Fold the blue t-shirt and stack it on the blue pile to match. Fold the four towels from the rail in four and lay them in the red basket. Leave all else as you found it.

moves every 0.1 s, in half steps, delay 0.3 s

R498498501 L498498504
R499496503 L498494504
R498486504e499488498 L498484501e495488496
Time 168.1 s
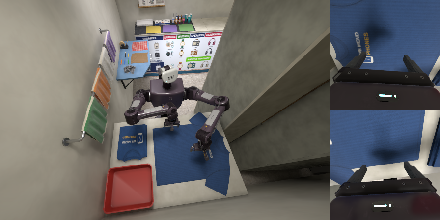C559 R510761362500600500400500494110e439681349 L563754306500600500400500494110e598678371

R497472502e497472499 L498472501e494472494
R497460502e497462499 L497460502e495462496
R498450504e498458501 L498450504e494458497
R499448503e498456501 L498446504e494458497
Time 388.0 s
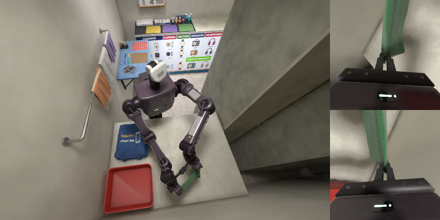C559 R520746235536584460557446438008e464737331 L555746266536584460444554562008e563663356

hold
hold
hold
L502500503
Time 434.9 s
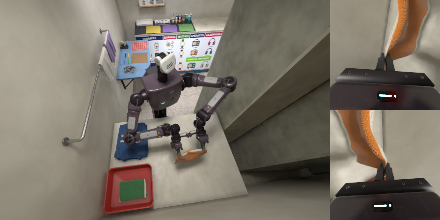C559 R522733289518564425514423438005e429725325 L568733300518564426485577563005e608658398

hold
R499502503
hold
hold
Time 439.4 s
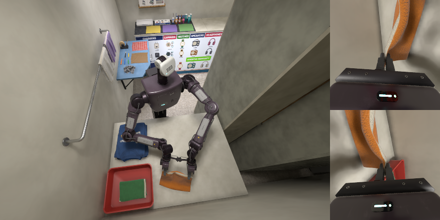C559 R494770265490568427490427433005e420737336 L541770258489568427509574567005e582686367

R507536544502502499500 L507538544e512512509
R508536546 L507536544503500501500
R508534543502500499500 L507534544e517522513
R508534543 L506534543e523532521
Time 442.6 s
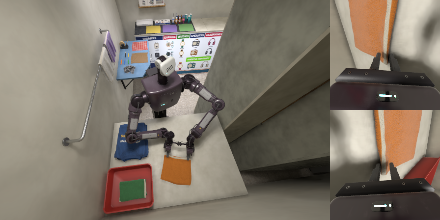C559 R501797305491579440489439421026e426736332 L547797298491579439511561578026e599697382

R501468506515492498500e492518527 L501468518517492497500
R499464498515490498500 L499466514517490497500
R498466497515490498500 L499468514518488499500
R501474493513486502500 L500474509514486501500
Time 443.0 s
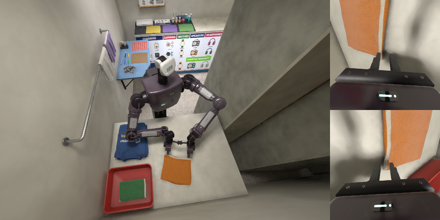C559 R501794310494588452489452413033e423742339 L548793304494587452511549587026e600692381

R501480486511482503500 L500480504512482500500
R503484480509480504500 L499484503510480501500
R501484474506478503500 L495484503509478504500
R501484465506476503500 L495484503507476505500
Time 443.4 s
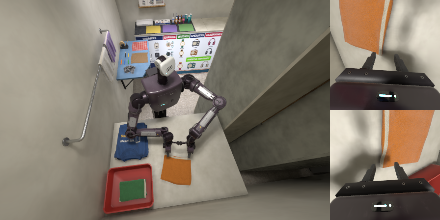C559 R501787308498593462498462407054e422745345 L548787306498592462502538592054e598688379

R501486461507476505500 L494486501507476505500
R501486458508476507500 L492488502509476504500
R502488455507474505500 L489488501509474504500
R502490451509474504500e551510501 L488490502509474504500
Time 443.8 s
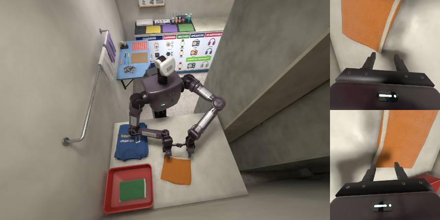C559 R501784302501595467513468406054e426750351 L547784306501594467486533594054e595687376

R502490451509474504500e553504493 L486492503510474506500
R503490452507474505500 L488494502510474506500
R503494457507472505500 L487496501509472504500
R503498461506472506500 L487498501507472505500
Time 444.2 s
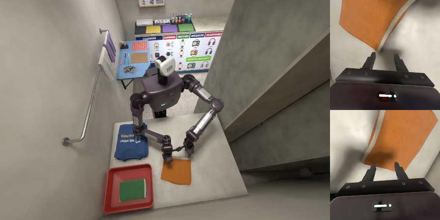C559 R502782290503597476535477409054e436753353 L545782306504597475465524590054e591688373

R503498464503472505500 L486498499504472507500e481504488
R505500465501472506500 L486500499501472506500
R508500466499472507500 L483500498501472506500
R509502467499472507500 L481502499501472506500
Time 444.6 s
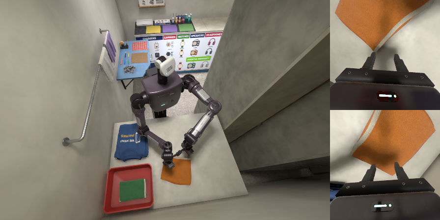C559 R503782280504598483555484418054e446753351 L542781306504598483445517582054e587690370

R511502466501472506500 L482504496501472506500
R512504468500474504500 L482506496501474506500
R516504471498474505500 L480506497499474507500
R515506473499474507500 L480506497499474507500
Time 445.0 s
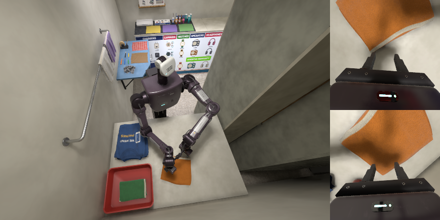C559 R504782272502599485572488432054e452751349 L538782305503599484428513568054e584691368

R515506473501474506500 L480506497501474506500
R517508474500474504500 L477510497501476506500
R518508476498476505500 L479510496500476504500
R518510479498478505500 L479510496500476504500
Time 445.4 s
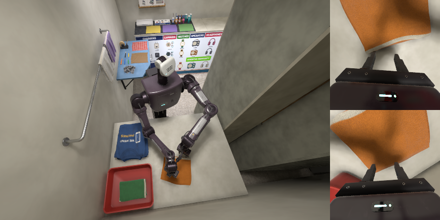C559 R508784265500599486585492448054e459748346 L534784304501599485415508552054e581695367

R516510479500478504500 L480512497500478504500
R515510482500478504500 L480512497500480504500
R515510482500480504500 L480512497500480504500
R514510485499482503500 L482512496500480504500
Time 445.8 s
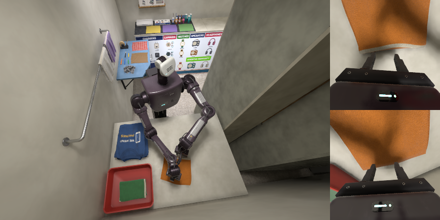C559 R512787259499599486593496465054e464744342 L529786302499599486406504535054e577698365

R514508488499484503500 L485510497500484504500
R508506493 L491504500499490503500
L497500502
hold
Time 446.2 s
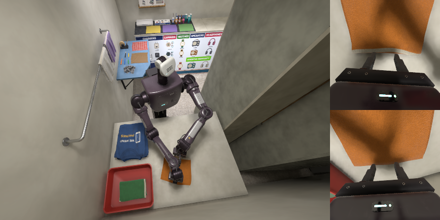C559 R515790255498599487598499479054e468740339 L525789301498599487402501521054e573701364

hold
hold
hold
R499498503500498500500
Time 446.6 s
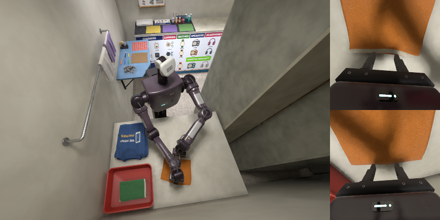C559 R516790254498599486598500481054e469739338 L524790301498599486402500518054e572702364

L504498502
hold
hold
hold
R498508501 L499508503
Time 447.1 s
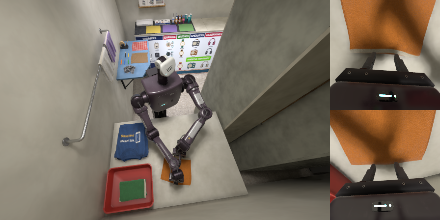C559 R516790254498599486598500482054e469739338 L525790301498599486402500518054e572702364

R500520500502500499500 L501520502503500501500
R500524500 L501526502504500500500
R499522498503500501500 L499524503
R499522498503500501500 L499524503502500499500
R500520500502500499500 L501522502502500499500
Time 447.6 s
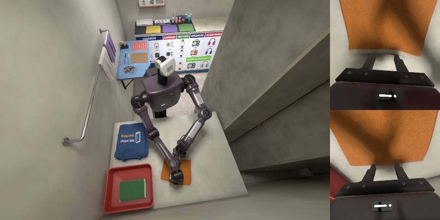C559 R516793254498599487598500482054e470738338 L525792301497599487402500518054e572703364

R499516503502500499500 L499516503
R499508503 L500510504
R500506504 L502510503e491498496
R500508504 L502510503
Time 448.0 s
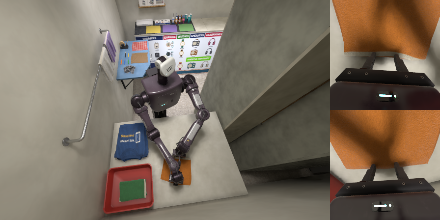C559 R516798253498599489598500482054e471736337 L525798300498599489402500518054e568706364

R499510503 L502510503
R499510503 L502510503
L502508503
hold
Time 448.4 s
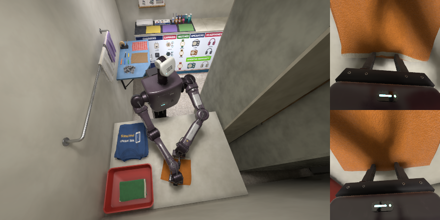C559 R516800253498599490598500482054e472736337 L524800300498599489402500518054e567706363

R499508503500500500492 L502508503503500501492
hold
hold
hold
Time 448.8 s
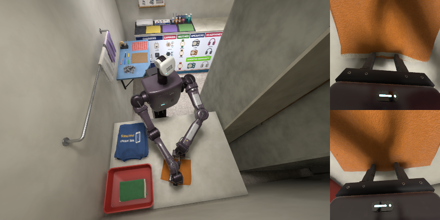C559 R516801253498599489598500482054e472735336 L524801300498599489402500518054e567706363

hold
hold
R498508505500502500493 L500508504500500500493
hold
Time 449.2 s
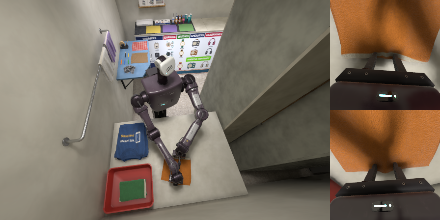C559 R516801252498599489598500482046e472735336 L525801300498599489402500518046e567706363

hold
R498508504
R498508504501500502493 L500508504503500501492
hold
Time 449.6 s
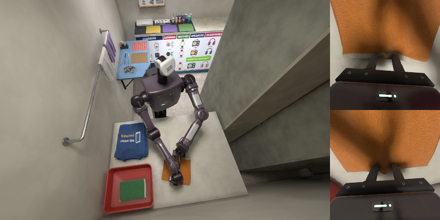C559 R516801252498599489598500482040e472735336 L525801300498599489402500518040e567706363

hold
hold
R498508504500500500491 L500508504500500500492
hold
hold
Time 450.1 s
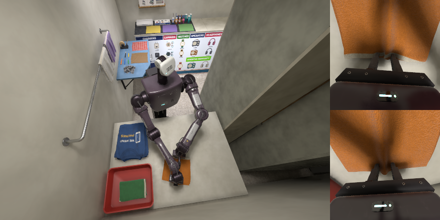C559 R516801252498599489598500482033e472735336 L525801300498599489402500518033e567706363

hold
R496508505502500499493 L500508504503500501492
hold
L500508504
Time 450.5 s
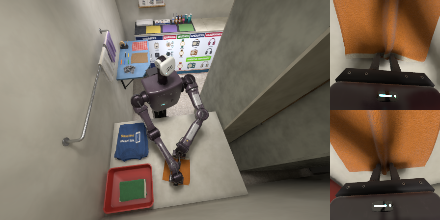C559 R516801252498599489598500482025e472735336 L525801300498599489402500518026e567706363

hold
R498508504501500502491 L500508504502500499490
R498508504501500502491 L500508504502500499490
R498510504500500500494 L500508504500500500492
R498508504500500500494 L500508504500500500492
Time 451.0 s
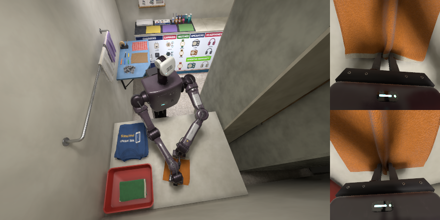C559 R516801252499599490598499482019e472735336 L525801300498599489402500518020e567706363

R498508504501500502494 L502508503502500499492
L503508505502502499494
L503510505502502499494
L503510505502500499494
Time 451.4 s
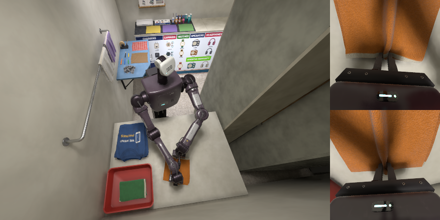C559 R516801253499599490598499482012e472735336 L524801300498599489402500518015e567706363

hold
hold
hold
hold
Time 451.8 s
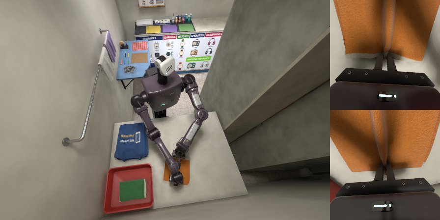C559 R516801253498599490598500482008e472735336 L524800300498599489402500518011e566706363

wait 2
R495496503 L503496505
R495482503 L503482505
R498468504 L502468503501500502495
R499458503 L500458504500500500495
R498452504497500499500 L501454506
R498448504498502497500 L500450504501502497500
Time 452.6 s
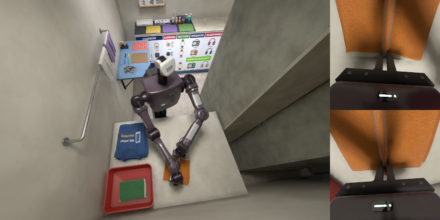C559 R516799253498600490598500482008e472736336 L525799300499599490402500518009e567705363

R499444503499504494500 L503444501501504493500
R501440502500504491500 L505442502500504491500e490456487
R501438502500506488500 L507438501499504489500e490436487
R501438502500506488500 L512438500499506487500e484432488
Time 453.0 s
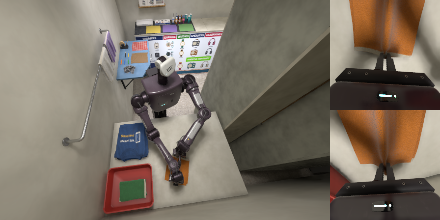C559 R516789253499599489598499481008e470737337 L525789300499599490402501519008e570701363

R501442502498506488500 L516442500501508486500e482436489
R503448501498508488500 L517448497499508487500e484440495
R503454498498512488500 L519452494497512486500e488448500
R505454497495516487500 L523456492496518484500e492458502
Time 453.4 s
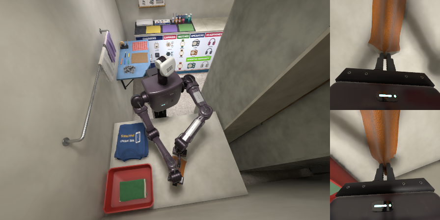C559 R516776252507599489597491477008e470737337 L526776300506599489403509522008e569688361

R510458497494520485500 L529460490496520484500
R512460498494520485500 L532460487494518485500
R515460494494518485500 L537460484494518485500
R517462493494518485500 L542462481494520485500
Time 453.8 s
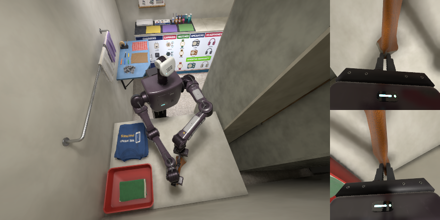C559 R517765252516598485593481469008e470737338 L531765298516598486407520531008e567676361

R517464493494518485500 L545464477494520485500
R518466492494518485500 L546466476494518485500
R520468491495518487500 L548470475494516485500
R521472493495518487500 L549472472494518485500
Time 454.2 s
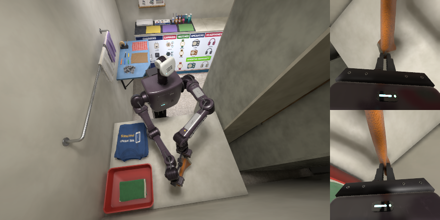C559 R520757250524595478585468457008e472737339 L539757294524595479415531543008e568670362

R523476492495518487500 L551476471495518487500
R522480490493516488500 L551480473493516488500e508486507
R522482490494514490500 L551484473493514488500
R521486493496514489500 L547486473496514489500
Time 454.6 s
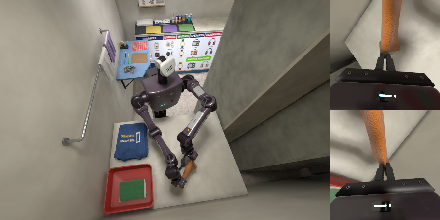C559 R524750247531591471574458448008e475736339 L549750287531591471426542552008e570666364

R521488493496514489500 L545488474496514489500
R518492492495512491500 L545490477494512490500
R517494493496510493500 L541494479495510491500
R513496495496508493500 L534496483498508492500
